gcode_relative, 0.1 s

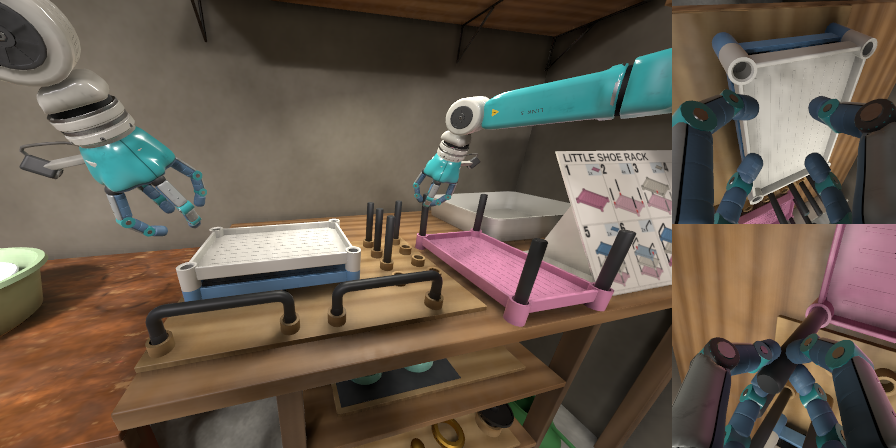R 619 -467 138, 40 -2 -91, -63 72 -30, 13, tips 0 -13 122, 12 0 122, 0 13 122, -15 0 122. L 553 72 180, 43 -26 -87, 76 62 18, 50, tips 0 32 123, 32 0 123, 0 -32 123, -32 0 123. Base. Head -21 20. Camera 164 -33 280, 88 -34 -34, -36 -93 0

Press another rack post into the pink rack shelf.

T1 G91 G1 X-0.1 Y0.2 Z9.6 A0.0 B0.0 C0.0 S0.0
T2 G91 G1 X0.0 Y0.0 Z0.0 A0.0 B0.0 C0.0 S50.5
